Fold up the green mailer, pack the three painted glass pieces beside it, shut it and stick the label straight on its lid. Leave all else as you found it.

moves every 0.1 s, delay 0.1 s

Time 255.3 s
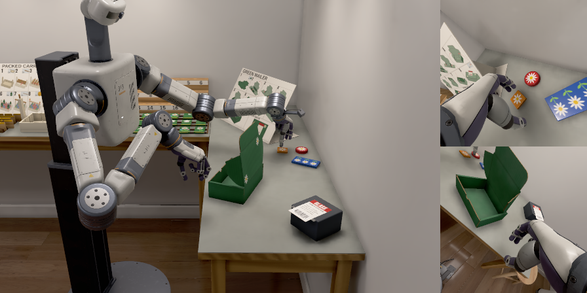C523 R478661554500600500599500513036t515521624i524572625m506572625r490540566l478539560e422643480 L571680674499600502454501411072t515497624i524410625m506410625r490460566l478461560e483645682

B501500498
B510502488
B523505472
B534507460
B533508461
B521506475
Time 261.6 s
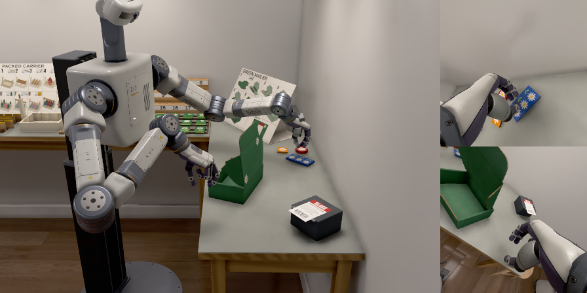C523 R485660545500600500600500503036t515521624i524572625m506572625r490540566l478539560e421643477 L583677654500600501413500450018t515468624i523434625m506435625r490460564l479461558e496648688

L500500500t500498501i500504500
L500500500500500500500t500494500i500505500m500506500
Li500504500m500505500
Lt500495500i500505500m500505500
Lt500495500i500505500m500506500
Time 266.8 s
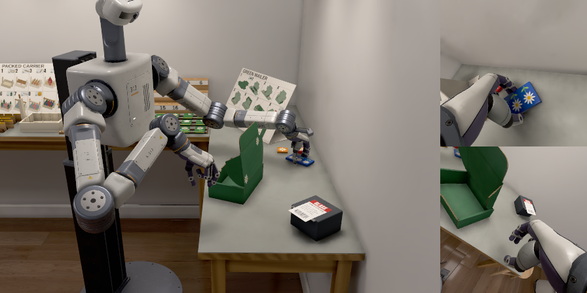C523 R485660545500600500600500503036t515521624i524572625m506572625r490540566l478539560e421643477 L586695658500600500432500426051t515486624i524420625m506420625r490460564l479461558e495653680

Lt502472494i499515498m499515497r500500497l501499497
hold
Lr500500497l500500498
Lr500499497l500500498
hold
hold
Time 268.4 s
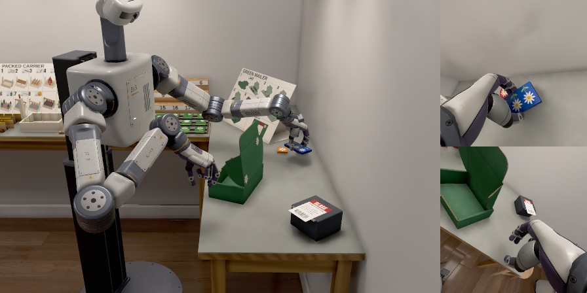C523 R485660545500600500600500503036t515521624i524572625m506572625r490540566l478539560e421643477 L582679658500600501416501446050t515485624i524420625m506420625r490458556l478458551e493649690

L492493499500522501500
L491494499500522500500
L492494499500522500500
L491495499500522500500
L491494499501522500500
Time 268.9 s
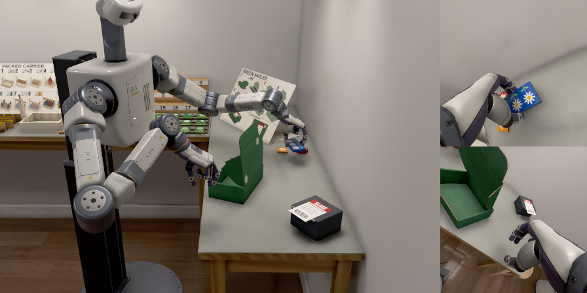C523 R485661545500600500600500503036t515521624i524572625m506572625r490540566l478539560e421643477 L578676657500600502402500483050t515485624i524420625m506420625r490458556l478458551e488645702

L490496499501522500500
L491495499500522500500
L490497499500522500500e491486519
L490496499500522499500
L489497499501522499500
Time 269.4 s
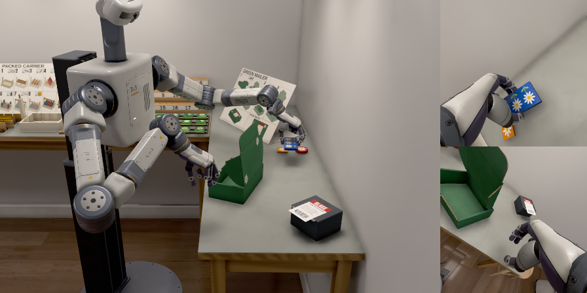C523 R485661545500600500600500503036t515521624i524572625m506572625r490540566l478539560e421643477 L574674657501600503402500518050t515485624i524420625m506420625r490458556l478458551e483639710

L490497499501522500500
L490497499501522500500
L489498499501522500500
L488498499500522499500
L488498499500522499500
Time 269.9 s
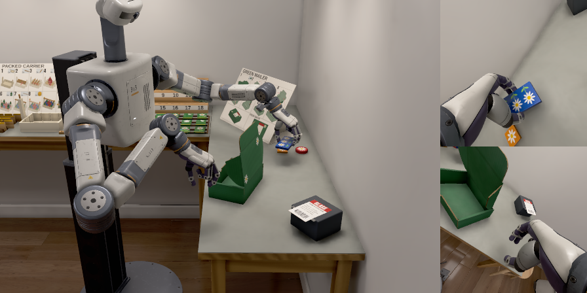C523 R485661545500600500600500503036t515521624i524572625m506572625r490540566l478539560e421643477 L569673656503600504414500552050t515485624i524420625m506420625r490458556l478458551e480635716

L488497499501522500500
L486498499501522500500
L485498499501522500500
L482498499501522499500
L479498498501522499500
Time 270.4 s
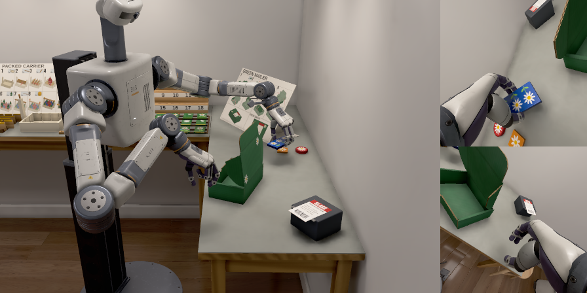C523 R485661545500600500600500503036t515521624i524572625m506572625r490540566l478539560e421643477 L563673656505600504435500576050t515485624i524420625m506420625r490458556l478458551e479632718

L472498497500522499500
L466499496500522499500
L459498496501522499500
L455499495501522499500
L454499494500522499500
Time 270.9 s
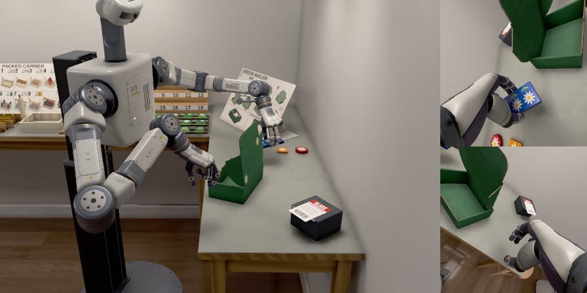C523 R485661545500600500600500503036t515521624i524572625m506572625r490540566l478539560e421643477 L550672655509600503466500594050t515485624i524420625m506420625r490458556l478458551e474626724

L454499491500522499500
L455499485500522499500
L458499477500522499500
L463500464500521499500
L469500452500519500500
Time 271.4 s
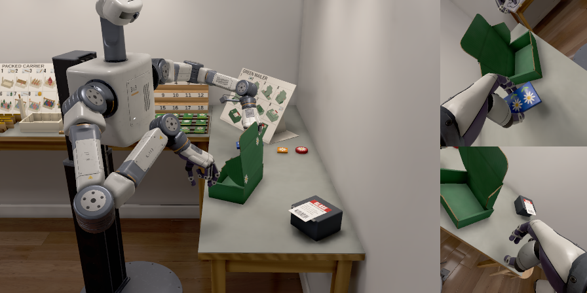C523 R485661545500600500600500503036t515521624i524572625m506572625r490540566l478539560e421643477 L527672648512599499504500600050t515486624i524420625m506420625r490458556l478458551e469619729

L476500443500517500500
L482500439500515500500
L484500438500514500500t503472494r500499500
L485500441500513501500
L489500460500509500500
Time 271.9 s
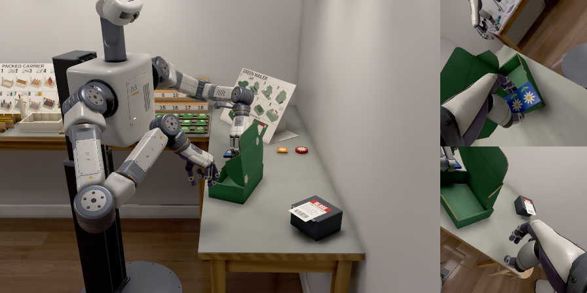C523 R485661545500600500600500503036t515521624i524572625m506572625r490540566l478539560e421643477 L517672621512599496530500595050t516486624i524420625m506420625r490457556l478458551e482641710

hold
hold
hold
hold
hold
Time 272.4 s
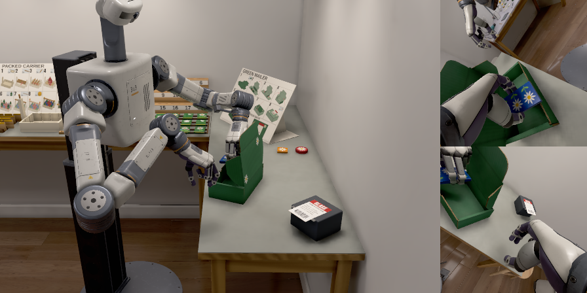C523 R485660545500600500600500503036t515521624i524572625m506572625r490540566l478539560e421643477 L515672614512599496536500593050t516486624i524420625m506420625r490457556l478458551e484644707

hold
hold
L501499500
hold
hold
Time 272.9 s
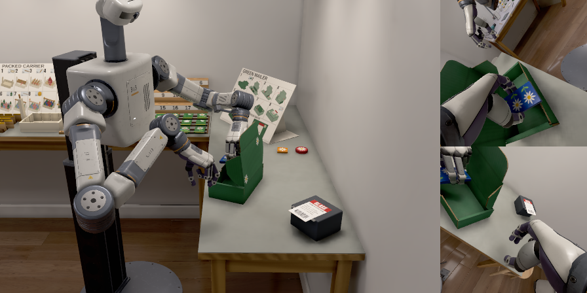C523 R485661545500600500600500503036t515521624i524572625m506572625r490540566l478539560e421643477 L515672614512599496536500593050t516486624i524420625m506420625r490457556l478458551e484644707

hold
hold
L506504496499500498500
L513509493499499496500
L514517493499499497500
L511521495500500500500
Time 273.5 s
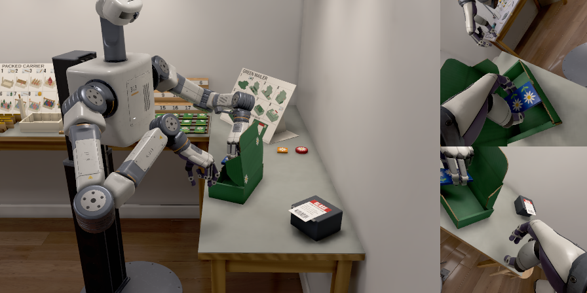C523 R485660545500600500600500503036t515521624i524572625m506572625r490540566l478539560e421643477 L517674613514599495535500594050t516486624i524420625m506420625r490457556l478458551e484645705

L506525498500500502500
L504524498501500503500t501472494
L502524499501500503500
L501522499501500503500
L500521500501500503500
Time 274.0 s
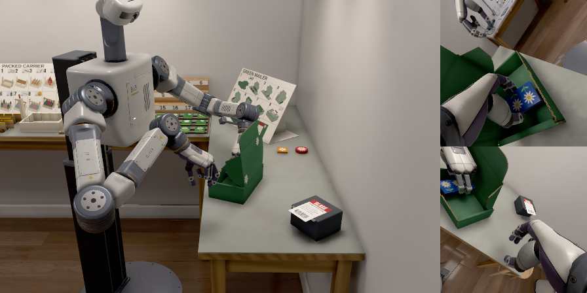C523 R485660545500600500600500503036t515521624i524572625m506572625r490540566l478539560e421643477 L520685611511599496535500594050t516486624i524420625m506420625r490457556l478458551e484648702

L500519500502500503500
L500515500501500503500
L501512500501500503500t500479496i499511499m500511498
Lt500493500i500504500m500504500
Lt500501500i500499500m500499500
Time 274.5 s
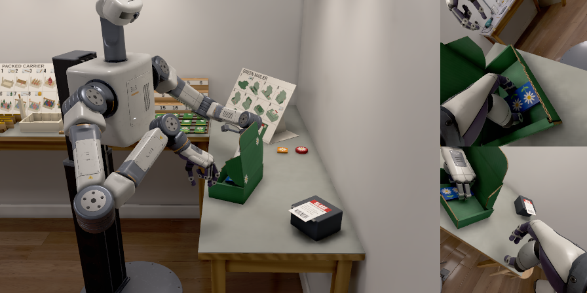C523 R485661545500600500600500503036t515521624i524572625m506572625r490540566l478539560e421643477 L520694611506600498535500594050t516486624i524420625m507420625r490457556l478458551e483651700

Lt500503500i500497500m500497500
Lt500504500i500494500m500495500
Lt500506500i500492500m500494500r500502503l500501504
Lt500504500i500493500m500497500r500501503l500501503
Lr500502506l501502506
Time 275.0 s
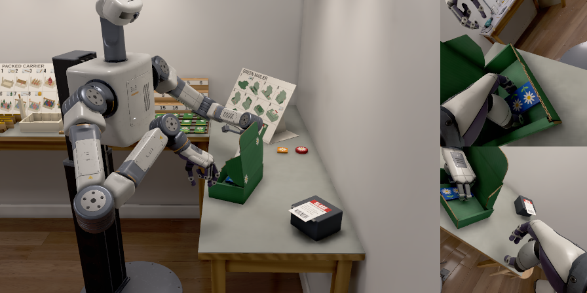C523 R485661545500600500600500503036t515521624i524572625m506572625r490540566l478539560e421643477 L520694611506600498535500594063t516492625i524413625m507414626r490458558l478459553e483651700

Lt499500500i500501500r500500504l500500503
Li500503500r500500504l500500503
Lr500500502l500500502
Lt500499500r500500502
Lr500500502
Ll501500501
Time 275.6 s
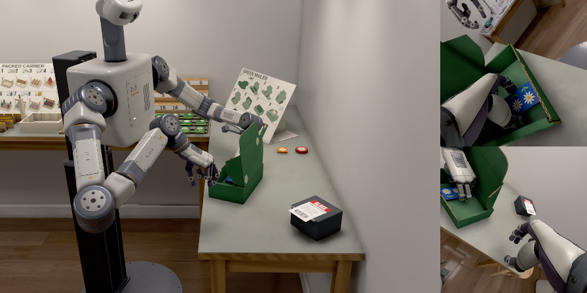C523 R485661545500600500600500503036t515521624i524572625m506572625r490540566l478539560e421643477 L520694611506600498535500594064t515493624i524414625m507414626r490459565l478460558e483651700

Lr500501501
L500499500r500501501
L499490500499500498500l500501501
L499479500499500496500
L497470501498500495500
L495466502498500495500
L490465505497500493500
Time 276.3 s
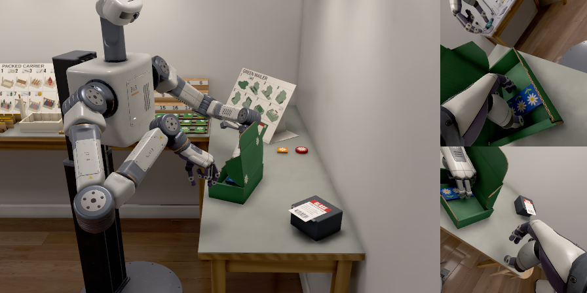C523 R485661545500600500600500503036t515521624i524572625m506572625r490540566l478539560e421643477 L520686611510599496535500594063t515492624i524414625m507414626r490460566l478461560e483648703

R500502503t500501500 L487466508496500491500t500494500i500505500m500505500
R501511519500499499500t500508499i500497500m500496499r500500499l501500499 L492472518496498493500t500490500
R502521538500497498500t500503500m500497500r499500500l501500500 L501480528497496499500t500496500i500505500m500505500
R502525552500495497500t500509498i500496499m500495498r500500499l501500499 L513490538499494508500t500496500i500505500m500505500
R502522556500495496500t500498500i500501500m500501500r500500501l500500501 L521497544501493515500t500501500i500501500m500502500
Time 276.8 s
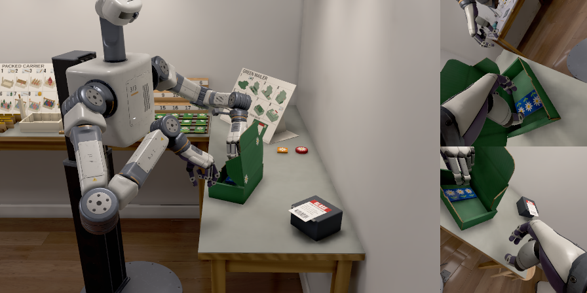C523 R486665553501600500600498505028t515526624i524569625m506569625r490540566l479539559e427650484 L518672619519598492532502595051t515486625i524419625m507419626r490460566l478461560e479639714

R500516558500494496500i500501501m500501501l500500501 L525500547503492520500t500493499i499503500m500503499r500500499l501500499
R501511559500493496500t500496501i500501501m500501501l500500501 L526500547504492521500t500498500i500503500m500502500r501500500l501500500
R509507557499492497500e535514543 L526500546504492520500t500491499i500506500m500506499r500500499l500500499
R520504555499491497500l500500499 L528500544503492520500t500501500i500501500m499500500r500500501l500499500
R532502550498491497500 L533497533503491520500m499500500
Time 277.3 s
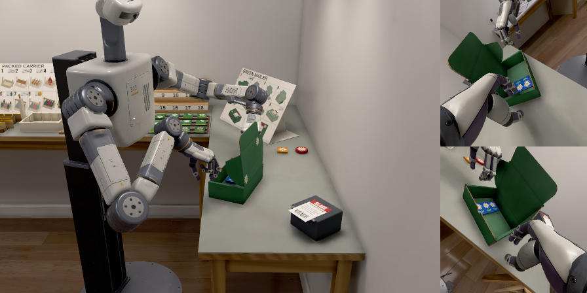C523 R487671577507600500599493514030t515525624i524570626m506569625r490540567l479539560e438659501 L527672638492600496520505598042t515481624i524424625m507424625r491460566l479461559e479634717

R539502545498491497500 L541493519502490519500m500498500l500500501
R540506535498492499500 L548488499502489517500
R539511525498494502500 L554485486501487516500
R533518511498497505500 L557483477501487515500
R526524499498499507500e508495505 L554484477502487514500
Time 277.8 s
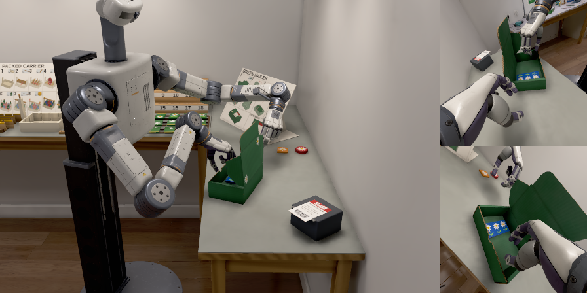C523 R505675597508600497596493528030t515525624i524569626m506569625r490540567l478539559e454658518 L548668644461592494499507600044t515482624i523424625m506423625r490460567l478461560e497635698

R518529493498500509500e503497500 L536488483502492509500
R512532494498500509500 L517494491
R507532497498500506500
R503531500499500503500
R501527500
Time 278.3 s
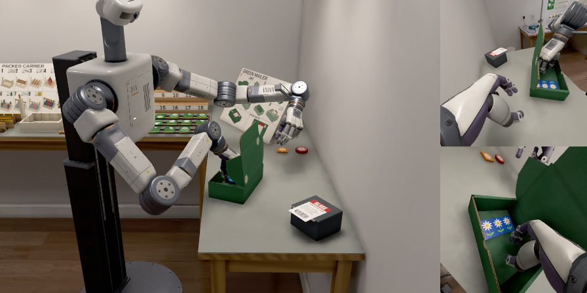C523 R512688596496600493596506528030t515525624i524569626m506569625r490540567l478539559e454658519 L559664639452587491489504599044t515482624i523424625m506423625r490460567l478461560e506632688

R500523499500500501500
R500517499 L500500499
R499517499
R498517498
Ri501505501
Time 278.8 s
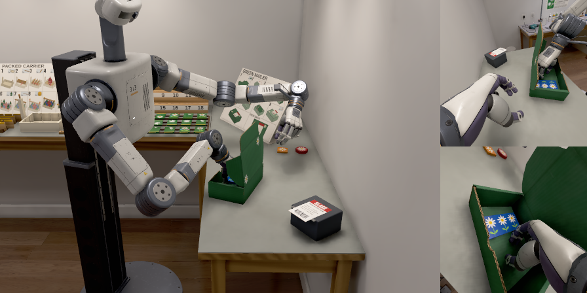C523 R513694596497600494596505529028t515525624i523566624m506569625r490540567l478539559e452660520 L559663639453588491489504599044t515482624i523424625m506423625r490460567l478461560e505632688

R496516497i501506502
Ri502507502m500502501
Ri502508503
Ri502509503
Rm500503502
Ri502510504
Ri502511504
L503502500
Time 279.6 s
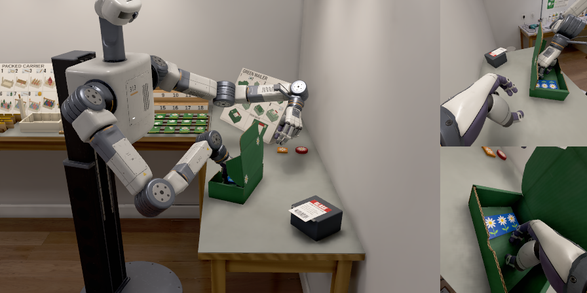C523 R513693596498600495596503529027t515525624i523566625m506569625r490540567l478539559e452660519 L559663638453588491489504599044t515482624i523424625m506423625r490460567l478461560e505632688

Ri502512503 L504502501
Ri503513502
Ri503514502
hold
Ri503515502
Ri503515502 L499501491
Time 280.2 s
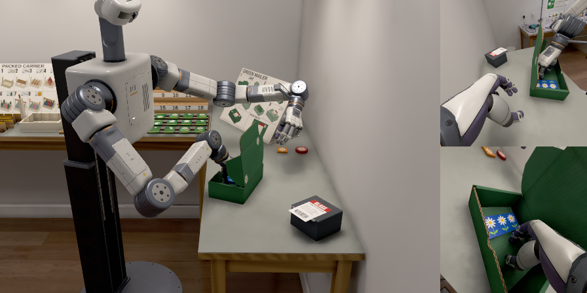C523 R513693596498600495596503529028t515525624i523566625m507570626r490540567l478539559e452660519 L559663639453588491489504599044t515482624i523424625m506423625r490460567l478461560e506632688

Ri503516502 L492501477
L486501463
Ri503517503 L484501457
Ri503517503 L483500460499500501500
Ri503518503 L481500467497500500500
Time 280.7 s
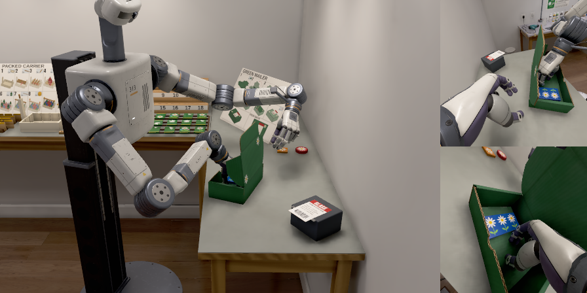C523 R513693596498600495596503529029t515525624i523567625m507570625r490540567l478539559e452660519 L552663624453588491490504599044t515482624i523424625m506423625r490460567l478461560e504637686

L480501482494498500500
Ri503519502m499500500 L480502497492497499500
L481504509491493501500e474511530
Ri503520502m499499500 L482505511491489503500e470510534
L483507509492484506500
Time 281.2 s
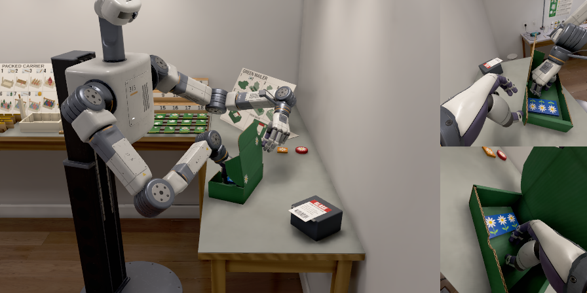C523 R513693596498600495596503529029t515525624i523567625m506570625r490540567l478539559e452660519 L542663621454586478482515597043t514482624i523424625m506423625r490460567l478461560e495642696

L484507505493482507500
Ri504521502 L486507500493481507500
Rm501499500 L486507496493481506500t504501501
Ri504522502 L488506491493481505500t506501501
L490505487494481505500t507500501
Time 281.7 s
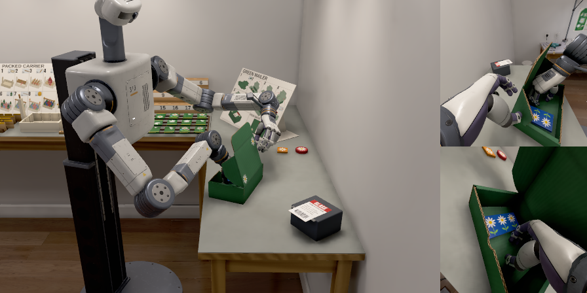C523 R513693596498600495596503529029t515525624i524567625m506569625r490540567l478539559e452660519 L535665620457579456453522585044t512483624i523424625m506423625r490460567l478461560e481646708

L494502484496481505500t507500501
Ri503522502 L498500482498483506500
L501500484499487505500t505499500
Ri503522502 L503501490
hold
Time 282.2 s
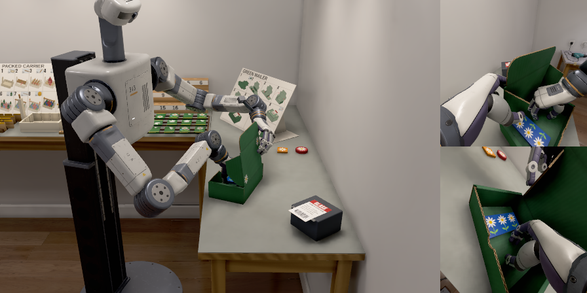C523 R512693596498600495596503529029t515525624i524568625m507569625r490540567l478539559e452660519 L533664613463574444434521572046t517484625i523424625m506423625r490460567l478461560e476646711

Lt502498500
Ri504523502 Lt501498500
Lt500497500
hold
L503502501
L504503508502506500500t500498499
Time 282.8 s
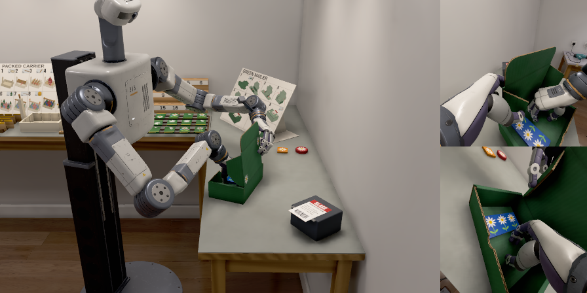C523 R512693596498600495596503529029t515525624i524568625m507569625r490540567l478539559e452660519 L533664613463574444433521571045t517483625i523424625m506423625r490460567l478461560e476646711

L505504516504513499500
L510502521505518498500t499498499
R499516499 L515501522505519497500t499498500
R499507499 L520500527504515497500t499499500i500502500
R499497500 L522500533503511498500i500503500
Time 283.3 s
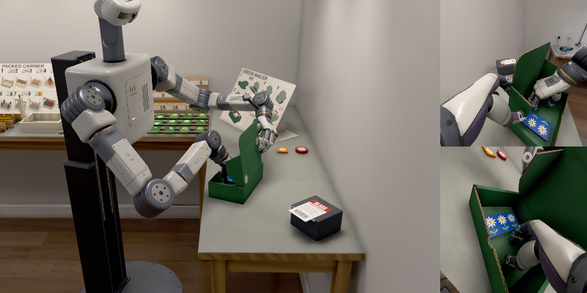C523 R512693596498600495596504529029t515525624i524569625m507569625r490540567l478539559e452660519 L536665621455579457451518585043t516481624i524422625m506423625r490460567l478461560e483644707

R500487501i503522501 L523501540502506499500t499501501
R500477502499501500500i502514500e510490501 L523501544502502500500t499508500i500494500m500494500
R495467502501501496500i498490500 L524503545504496498500t499514500i500487500m500488500
R489464503502500493500i497482499 L526504543506491497500
R482464505502500490500i497482498 L528508538509488495500
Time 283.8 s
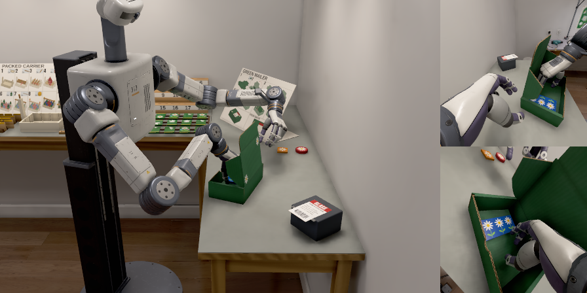C523 R511684596498600494596503528037t515525624i526584627m507569625r490540567l478539559e455657519 L547665640455581463455515588061t515491624i524415626m506415625r490460567l478461560e485639709

R477467505503500490500t500493500i499497498m500507500 L530510533511486494500
R468476493503500492500 L530511529512485494500
R461485476504500495500i500504500 L530510528512484494500e499488509
R457493462503499498500 L529509528512484494500
R458496455503499500500e461497449 L529509528513484493500
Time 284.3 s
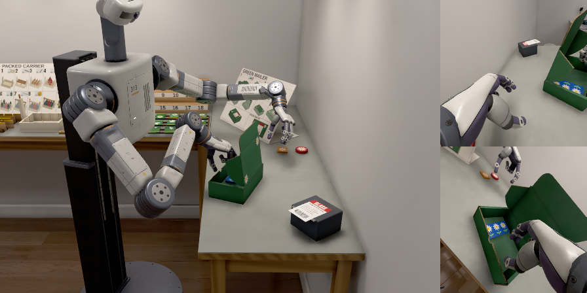C523 R498672593511599500595489528043t515518624i524576625m507576625r490540567l478539559e447659509 L562670655470590469437506577068t515495624i524412625m506412625r490460567l478461560e485634712

R466496449503496501500 L530510528512484493500
R476495445503493500500 L530511528512484493500
R490494441504490499500 L530511528512484494500
R501492441506488498500 L530511527512484494500
R511491449511490501500 L530511527512484493500
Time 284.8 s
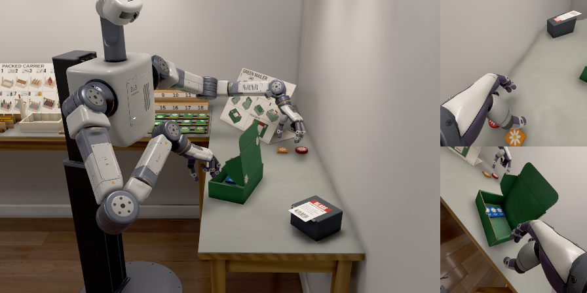C523 R486669569512599506592486536043t515518624i524576625m507576625r490540567l478539559e423647480 L576675669486597482419500559068t515495624i524412625m506412625r490460567l478461560e486632713

R517491462516493505500 L530511527512484493500
R520491474519496508500 L530511528513484494500
R521492480520497509500 L529511526512485494500
R520493484520498510500 L519508517508490496500
R519494485520499510500
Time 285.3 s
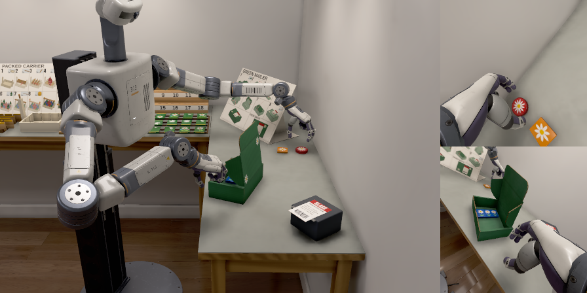C523 R492666555504596529589484542043t515518624i524576625m507576625r490540567l478539559e413634470 L589679681498600497408499539068t515495624i524412625m506412625r490460567l478461560e489632710

R519494487519499510500 L501501501501499499500
R517495488518499509500
R512496492513499506500e505500501
hold
R501500500501500501500
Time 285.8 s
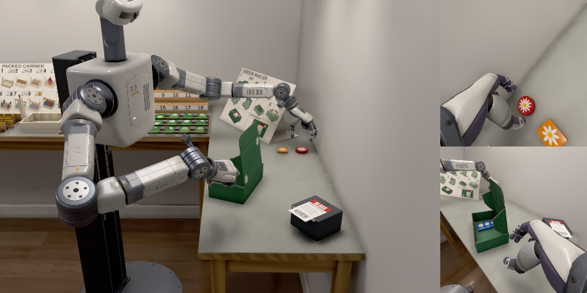C523 R500662550490582556591485539043t515518624i524576625m507576625r490540567l478539559e414632470 L592680683500600500406500535068t515495624i524412625m506412625r490460567l478461560e490632710

hold
hold
hold
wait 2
R498499500
R496498501 L499500500
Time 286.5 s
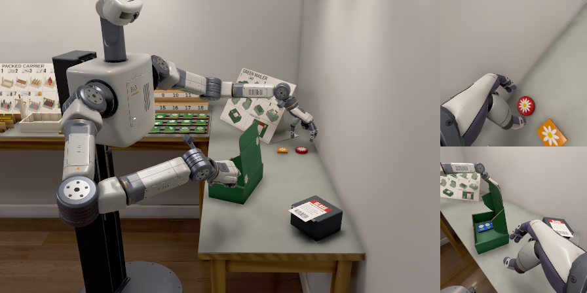C523 R500662550489582556591486539043t515518624i524576625m507576625r490540567l478539559e414632470 L592680683500600500406500535068t515495624i524412625m506412625r490460567l478461560e490632710

hold
R498499500 L499500500
hold
hold
hold
L500514500
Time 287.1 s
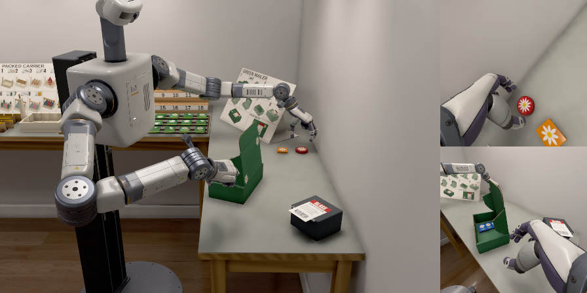C523 R499662550489582556591486539043t515518624i524576625m507576625r490540567l478539559e413632469 L591680683500600500406500535068t515495624i524412625m506412625r490460567l478461560e489632710

L501527500
L501533499
L501527500
L500521500
L499518500
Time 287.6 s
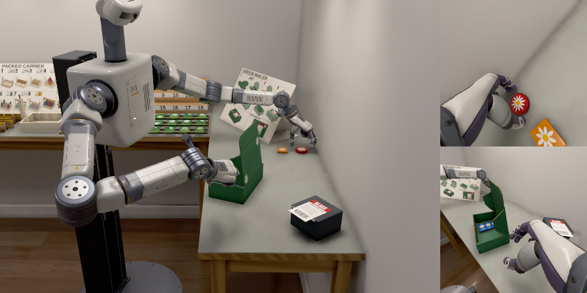C523 R499662550489582556591486539043t515518624i524576625m507576625r490540567l478539559e413632469 L592692683500600500406500535068t515495624i524412625m506412625r490460567l478461560e489637707

L500511500
hold
hold
L500500500
Lt500493500i500505500m500505500
hold
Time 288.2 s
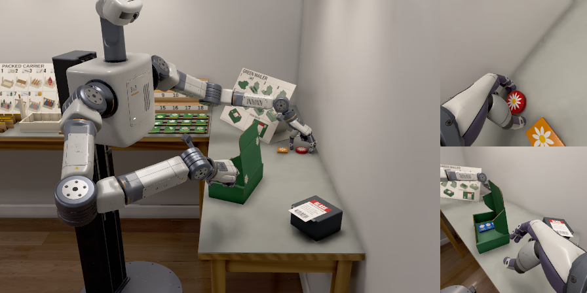C523 R499662550489582556591486539043t515518624i524576625m507576625r490540567l478539559e413632469 L592694683500600500406500535066t515494624i524413625m506412625r490460567l478461560e489638706

Li500505500m500505500
Lt500495500i500505500m500505500
Lt500496500i500505500m500505500
Lt500496500i500505500m500505500
Lt500496500i500505500m500505500
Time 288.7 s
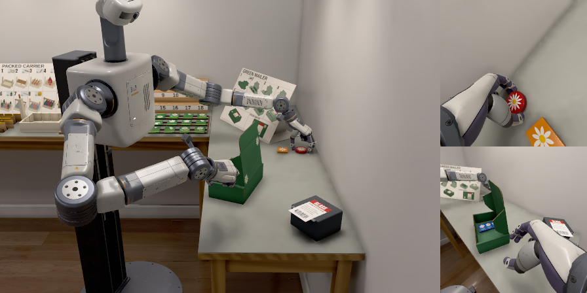C523 R499662550489582556591486539043t515518624i524576625m507576625r490540567l478539559e413632469 L592694683500600500406500535050t515486624i524421626m506420625r490460567l478461560e489638706

Lt500501500i500505500m500499500
Lt500496500i500502500m500501500r500500499
Lt501486498i499505499m500506499r500500497l501500498
Lt502475495i499510498m500511497l501500497
Lt502473495i499512498m500512497r500500497
Lt502473495i499514498m499514497r500500497l501500497
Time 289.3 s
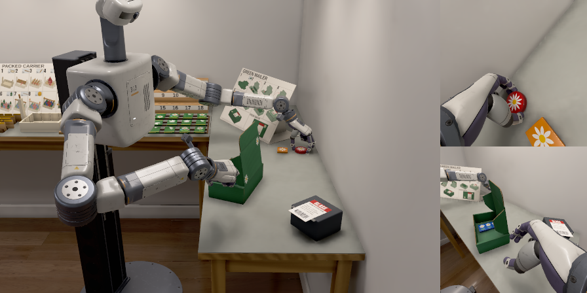C523 R499662550489582556591486539043t515518624i524576625m507576625r490540567l478539559e413632469 L591694683500600500406500535047t515484624i524423625m506421625r490460564l479461558e489638706

Lr500500497
Lt502474494r500500497l501500498
Lr500500497l500500498
hold
L500499500r500499497l500500498
L500488500
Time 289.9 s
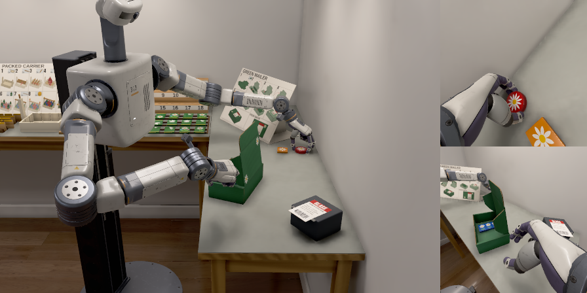C523 R499662550489582556591486539043t515518624i524576625m507576625r490540567l478539559e413632469 L591694683500600500406500535046t515484624i524423625m506422625r491460559l479461554e489638706

L500476499
L499464499t501474494r499499499l500499499
L494462498500501500500
L482466492500505500500
L467473486500510500500r500499499l500499499e481483526
